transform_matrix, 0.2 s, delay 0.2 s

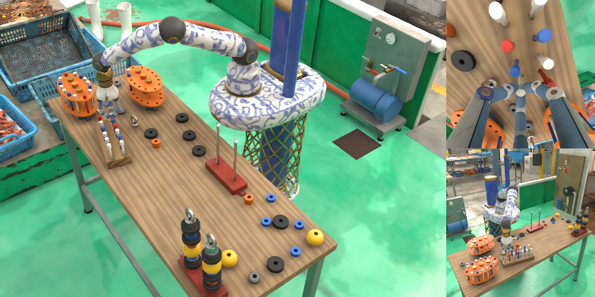R 561 -246 110, 0 0 -100, 54 -84 1, 9, tips 0 -12 146, 11 6 145, -11 7 145. Base. Camera 1098 1300 1326, -44 -60 -67, -82 58 1
matrix: 0.844 0.537 0.004 0.561 0.537 -0.844 -0.005 -0.246 0.001 0.006 -1.000 0.110; gripper: 0.009; thumb: 0.000 -0.012 0.146; index: 0.011 0.006 0.145; middle: -0.011 0.007 0.145
base: 0.000 0.000 0.000

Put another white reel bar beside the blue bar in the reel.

matrix: 0.844 0.537 0.004 0.561 0.537 -0.844 -0.005 -0.246 0.001 0.006 -1.000 0.115; gripper: 0.021; thumb: 0.000 0.012 0.129; index: -0.020 -0.011 0.120; middle: 0.019 -0.011 0.120
